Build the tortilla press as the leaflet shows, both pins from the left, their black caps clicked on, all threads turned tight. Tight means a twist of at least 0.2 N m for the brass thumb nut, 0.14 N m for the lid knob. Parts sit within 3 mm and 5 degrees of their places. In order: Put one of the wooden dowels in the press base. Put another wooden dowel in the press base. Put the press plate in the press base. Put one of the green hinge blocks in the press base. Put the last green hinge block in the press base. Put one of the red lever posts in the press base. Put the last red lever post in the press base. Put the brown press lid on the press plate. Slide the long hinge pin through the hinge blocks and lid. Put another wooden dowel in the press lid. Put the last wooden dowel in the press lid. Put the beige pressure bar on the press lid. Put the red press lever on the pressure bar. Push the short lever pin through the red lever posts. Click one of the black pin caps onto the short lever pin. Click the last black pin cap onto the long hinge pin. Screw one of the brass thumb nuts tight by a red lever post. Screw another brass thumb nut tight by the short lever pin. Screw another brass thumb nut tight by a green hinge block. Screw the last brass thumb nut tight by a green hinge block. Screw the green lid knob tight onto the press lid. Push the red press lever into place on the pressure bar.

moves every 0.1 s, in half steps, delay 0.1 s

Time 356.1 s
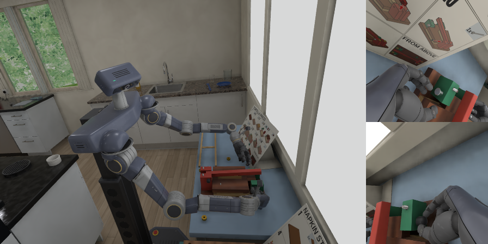C526 R569708450496532595586549487007t515530624i516561625m506544565r490543557l478541552e469673405 L570702503489519402448415490030t515476624i524431625m506430625r490460566l479461560e482663557

Rt500499500i500501500
Rt500498500i500503500
Rt501497500i500504500
Rt501495500i500507500m500500501r500499501l500500501
Rm500501503r500498504l501498503
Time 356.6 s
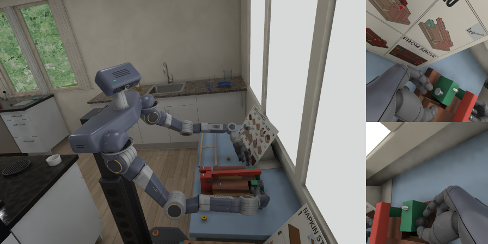C526 R569708450496532595586549487014t515526625i516565625m506544565r490542557l478541552e469672405 L570702503489519402448415490030t515476624i524431625m506430625r490460566l479461560e482663557

Rt500498500m500500504r500499504l501497503
Rm500499507l501499505
Rm500498505r500500502
R497496494m500499504r500500502
